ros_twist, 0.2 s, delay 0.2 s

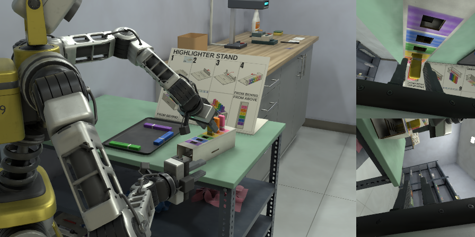R 423 -106 917, 92 39 0, 0 -1 100, 22. L 558 98 948, 63 33 -71, -43 90 4, 34. Base. Camera -81 -1064 1434, 39 86 -33, 91 -41 1

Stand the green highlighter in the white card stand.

right_twist: {linear: {x: 0.000, y: 0.000, z: 0.000}, angular: {x: 0.00, y: 0.00, z: 0.00}}
right_gripper: {position: 0.022}
left_twist: {linear: {x: -0.078, y: 0.047, z: 0.034}, angular: {x: 0.22, y: 0.73, z: -0.51}}
left_gripper: {position: 0.034}
cmd_vel: {linear: {x: 0.000, y: 0.000}, angular: {z: 0.00}}
